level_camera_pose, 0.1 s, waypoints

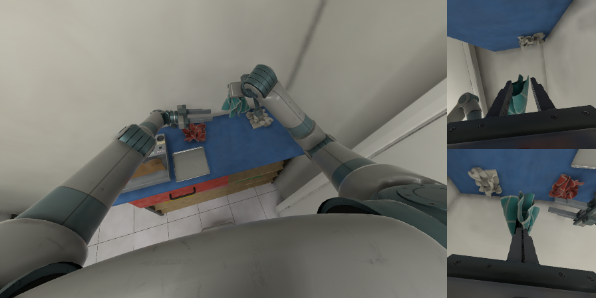R 62 460 566, -16 71 69, -98 -1 -21, 2. L -76 632 605, 97 15 22, -22 0 98, 45. Base. Head -12 58. Camera 1609, 0 85 52, 100 0 0
R515615392484571569402499479002 L481658401597515522478500598045 B500500500 E500500

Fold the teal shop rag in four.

R515615389484572568402498479005 L483658400595514527473499596045 E499499
